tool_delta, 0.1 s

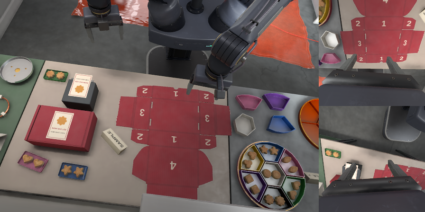R -151 607 559, 0 100 0, 98 0 21, 96. L 197 626 346, -4 100 -3, -99 -3 16, 90. Base. Camera 811, 7 90 42, 100 -7 0

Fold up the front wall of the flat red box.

R483534518500499482460 L506501511496504518485 B500500500
